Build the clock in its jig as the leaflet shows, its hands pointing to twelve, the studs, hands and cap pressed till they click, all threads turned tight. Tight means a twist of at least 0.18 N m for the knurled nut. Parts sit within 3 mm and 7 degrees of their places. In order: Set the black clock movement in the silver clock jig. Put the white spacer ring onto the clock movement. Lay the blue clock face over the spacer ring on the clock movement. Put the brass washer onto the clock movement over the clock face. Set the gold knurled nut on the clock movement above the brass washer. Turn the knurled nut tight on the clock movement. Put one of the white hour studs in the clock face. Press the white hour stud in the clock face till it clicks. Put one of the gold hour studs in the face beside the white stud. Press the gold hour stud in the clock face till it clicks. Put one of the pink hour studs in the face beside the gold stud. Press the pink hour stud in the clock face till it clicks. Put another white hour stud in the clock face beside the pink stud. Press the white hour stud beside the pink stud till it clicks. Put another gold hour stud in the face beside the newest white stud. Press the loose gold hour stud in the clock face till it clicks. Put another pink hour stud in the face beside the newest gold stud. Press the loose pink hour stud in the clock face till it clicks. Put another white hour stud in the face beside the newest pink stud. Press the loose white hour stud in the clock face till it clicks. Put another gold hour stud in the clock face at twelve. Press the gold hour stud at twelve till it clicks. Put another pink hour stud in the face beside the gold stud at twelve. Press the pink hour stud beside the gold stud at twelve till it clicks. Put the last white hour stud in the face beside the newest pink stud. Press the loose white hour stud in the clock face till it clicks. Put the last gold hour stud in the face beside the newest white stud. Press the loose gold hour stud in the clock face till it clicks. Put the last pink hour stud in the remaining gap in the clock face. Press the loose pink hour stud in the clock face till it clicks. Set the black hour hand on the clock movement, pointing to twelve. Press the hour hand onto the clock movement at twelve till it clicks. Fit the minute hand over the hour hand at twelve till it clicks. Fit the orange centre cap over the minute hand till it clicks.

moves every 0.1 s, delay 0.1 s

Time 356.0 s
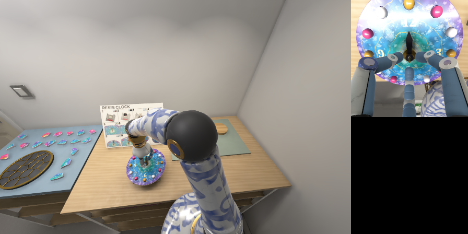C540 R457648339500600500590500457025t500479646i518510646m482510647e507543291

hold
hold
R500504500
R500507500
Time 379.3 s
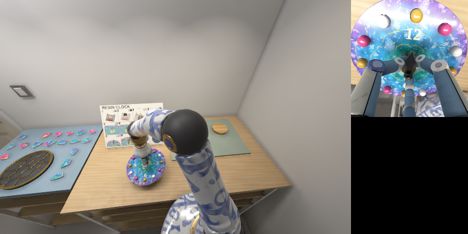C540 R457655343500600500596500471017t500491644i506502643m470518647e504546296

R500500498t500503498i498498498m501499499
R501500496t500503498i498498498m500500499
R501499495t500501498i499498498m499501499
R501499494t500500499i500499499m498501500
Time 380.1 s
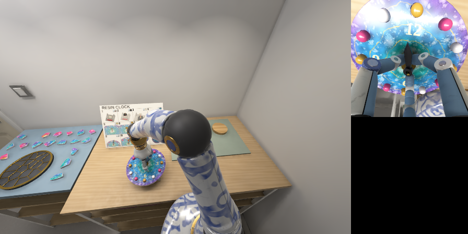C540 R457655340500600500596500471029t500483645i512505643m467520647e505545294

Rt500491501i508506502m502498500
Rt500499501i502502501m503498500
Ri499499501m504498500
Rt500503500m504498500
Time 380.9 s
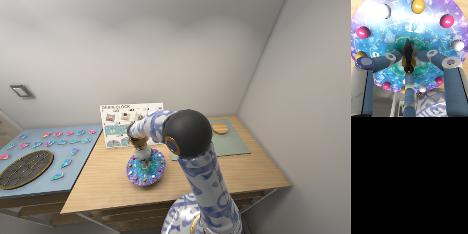C540 R457654340500600500596500472035t500477646i521512646m474515646e505545294

R500492499500498500500t500504499i494496498m504497499
R500492499500497500500t500501500i499499500m502499500
R500493499m504498500
R500496499m503498501
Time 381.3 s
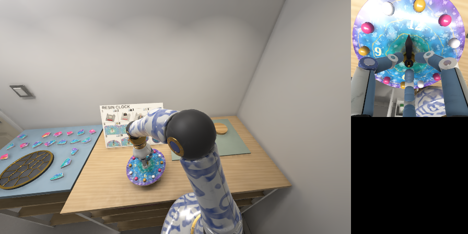C540 R457651339500600500597500475027t500480646i517510646m479512646e507544293

Rt500502499i497499499m502499499
Rt500499500i501501500m502499500
Rt500499500
Rt500499501i502501501
hold
Rt500502500i498499500m502499500
Rt500505500i496497500m504498500
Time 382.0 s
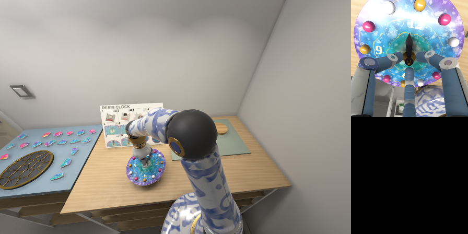C540 R457650339500600500597500475026t500479647i518511647m482511646e507544292

Rt500505500i496497500m504498500
Rt500505500i496498500m504498500
Rt500505500i495498500m504497500
Rt500505500i495498500m504497500
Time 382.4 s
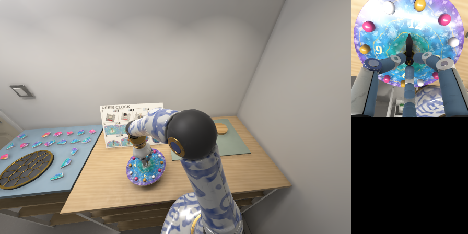C540 R457650339500600500597500475015t500485647i514508647m486508647e507544292

Rt500505500i496497500m504497500
Rt500502499i498498499m502499499
Rt500505497i494496496m507496496
hold
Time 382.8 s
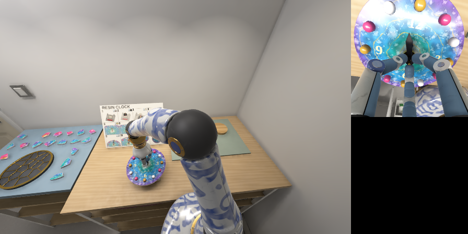C540 R457650339500600500597500475011t500487647i511507647m487507647e507544292

Rt500506497i494497497m507496496
Ri496498499
hold
hold
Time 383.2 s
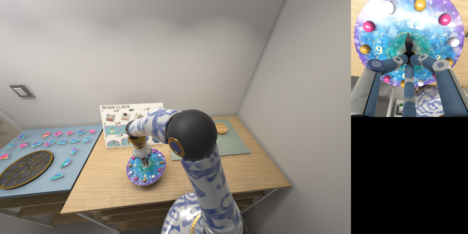C540 R457650339500600500597500475007t500489646i509505645m489506646e507544292

Rt500503499i497498498
R500499500i497498498
R500497500t500505498i494497496m507496497
R500496500500497500500t500506497i493497496m508496496
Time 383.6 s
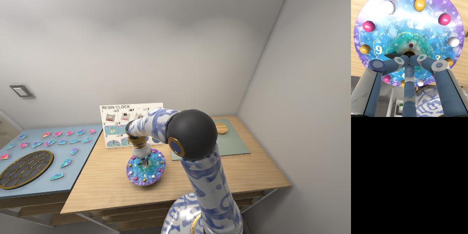C540 R457650339500600500597500475001t500491645i507504645m492505645e507544292

R500496499500485500500t500506497i493496496m509495496
R500497500500474500500t500507496i491495495m510494494
R500498500500469500500t500508496m511494493
R500498500500471500500t500509495i490494493m512493492
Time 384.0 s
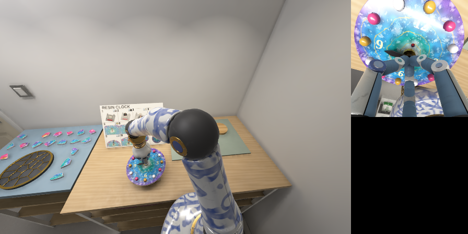C540 R457649339500600500600500507000t500492645i506503645m493504645e508544293

R501498500500483500500t500509495i489493493m513493492
R500498499500494501500t500508496i491494494m512494493
R500500500t500507496i493495495m510495493
R500501500t500506497i494495496m509496494
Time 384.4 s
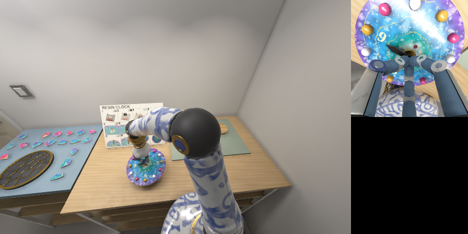C540 R457649339500600500597500523000t500492645i506504645m492504645e509544293

R500502500t500505497i495496496m508497495
Ri495496497m507497496
R501501499t500504498i496496497
hold
Rt500506497i494495496m508496495
Rt500507496i492495495m510496495
Rt500506497i494496496m507497496
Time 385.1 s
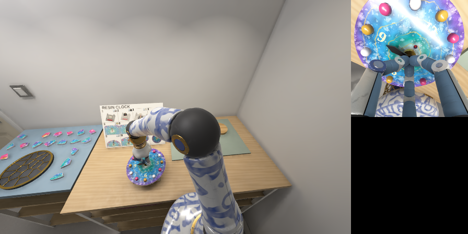C540 R457650339500600500597500522001t500492645i507504645m493504645e509544293

Rt500501499i498499499m502499499
Rt500499500i501500500m499500500
Rt500498500i501501500m498501500
Rt500498500i502501500m498501500
Rt500498500i502501500m497502500
Rt500498500i502501500m498501500
Rt500497500i502501500m498501500
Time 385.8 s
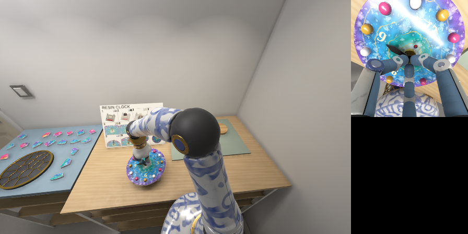C540 R457650339500600500597500522006t500489645i509505645m490505645e509544293

R500500500500495500500t500495501i504503501m496503501
R500499500500478500500t500492501i507504501m493504501
R500499500500461499500t500493501i507504501m494504501
R500499501500454499500i505503501m496503501
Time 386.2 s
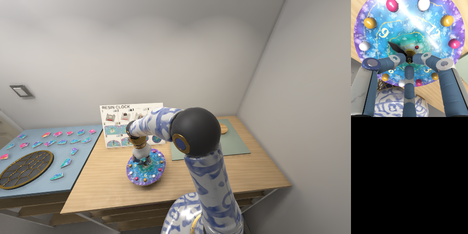C540 R457650339500600500591500543018t500482646i514508646m485508645e509544294

R499499501500452500500m498502501
R499499500499452500500
R500500500499457500500
R500500500500474500500m499500500
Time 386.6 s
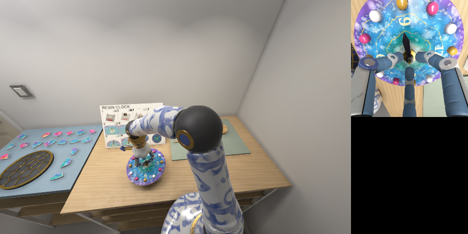C540 R457650339500600500541500591025t500479646i518510646m483510646e511544296

hold
hold
hold
R500498500
R500496500t500502500i498499500m502499500
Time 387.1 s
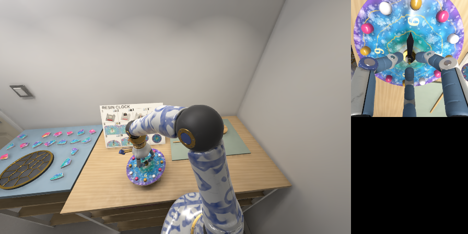C540 R457650339500600500528500596025t500479646i518510646m482510646e511544297

R500496500t500505500i496498500m504498500
hold
Rt500505500i496498500m504498500
Rt500501500i499500500m501500500
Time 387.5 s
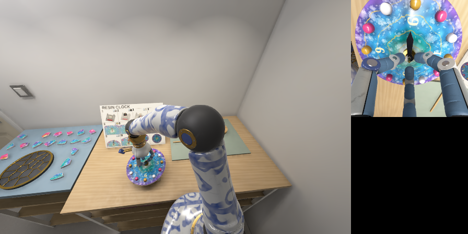C540 R457649339500600500528500596018t500483646i515509646m485509646e512544296

Rt500510495i487492493m513493493
Rt500501500i499499500m501499500
Rt500506497i492495496m508495496
Rt500514492i483490488m517490488
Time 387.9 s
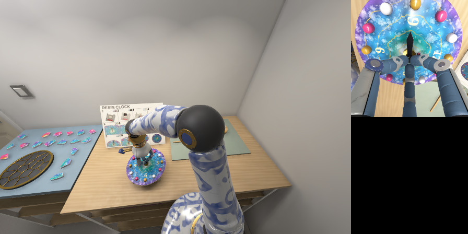C540 R457649339500600500528500596002t500490644i508504643m492505643e512544296

Rt500500501i499500500m501500500
Rt500498501i502500501m498500501
Rt500492504i508506505m491504505
Rt500493503i509506505m491504505
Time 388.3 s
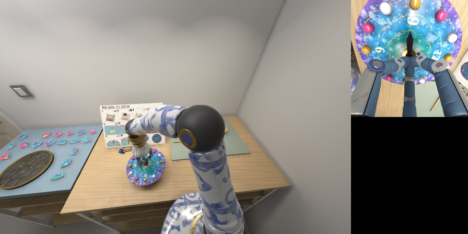C540 R457649339500600500528500596000t500491644i506503643m494503643e512544296

Rt500496502i506504503
Rm498501501
hold
R500501500i499500500
R500502500m501500500
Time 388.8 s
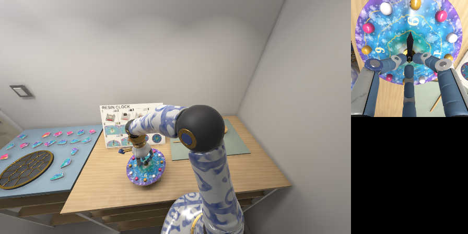C540 R457649339500600500528500596013t500486647i513507647m487507647e512544296

R500503500
R501503500t500501500i499499500m501500500
Rm501500500
hold
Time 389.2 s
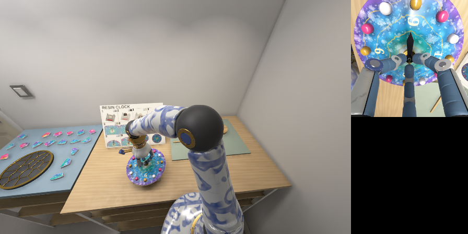C540 R457650339500600500528500596012t500486647i512507647m487507647e511544297

hold
R499498500
R499497500t500502500i498499500m502499500
Rt500506497i492495496m508495496
R500499500t500502500i498499500m502499500
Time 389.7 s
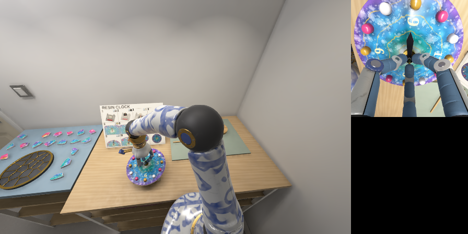C540 R457649339500600500528500596010t500487647i511507647m488507647e511544297

Rt500506497i492495495m508495495
Rt500508496i489494493m512494493
Rt500503498i495497497m506497496
R500501500t500503499
R500503500m506497497
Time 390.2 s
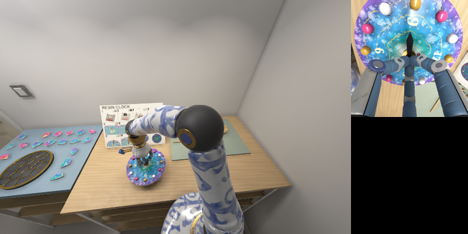C540 R457649339500600500528500596000t500492645i506503644m492504645e511544296

hold
R500502499i495498498
Rm506496497
R500502500
Rt500502499i496498498m505497498
Rt500501500i498499499m503498499
Rt500501500
Rt500499500i499500500m502499499
R501501500
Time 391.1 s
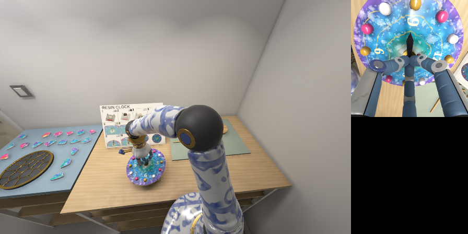C540 R457650339500600500528500596001t500492645i506504645m492504646e511544297

hold
Ri499500500m501499500
hold
hold
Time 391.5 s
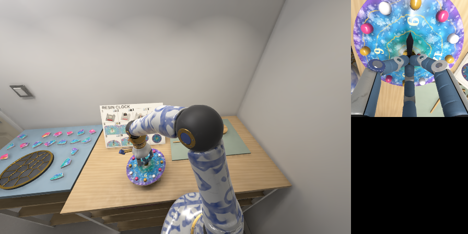C540 R457650339500600500528500596002t500491645i507504645m492504645e511544297

R500500500500522500500
R500500500500545500500i499500499
R500500499500554500500m500499499e497499496
R500500499500556501500
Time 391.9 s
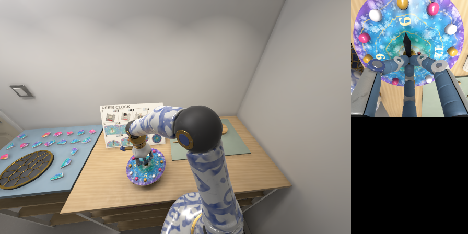C540 R457650339500600500556500583002t500490645i507504646m492504646e510544296

R500500500500555500500m501499499
R500500500500552500500
R500500500501532500500m501500500
R500500500500512500500
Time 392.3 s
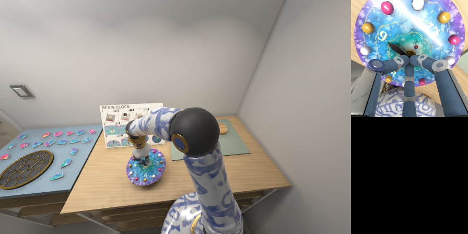C540 R457650339500600500599500517002t500491645i508504645m492504645e508544294

R500500500500502500500
hold
Ri499500500
Rt500498501i501501500m499500500
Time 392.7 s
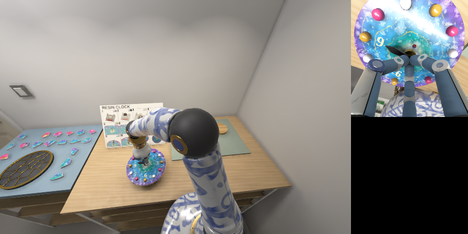C540 R457650339500600500600500507002t500491645i508504645m492505646e508544293

R500499500t500496501i504502501m496502501
Rt500494501i505503501m495503501
Ri505503501m495503501
hold
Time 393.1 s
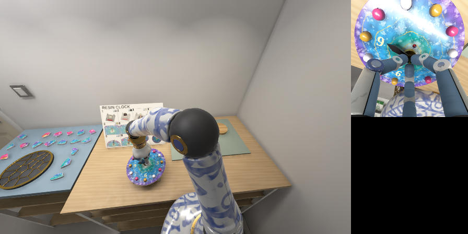C540 R457650339500600500600500507009t500487646i511506646m489506646e508544293

hold
hold
R500499501500497500500t500497500i502501500m498501500
R500499501500481500500t500496500i503502500m497502500
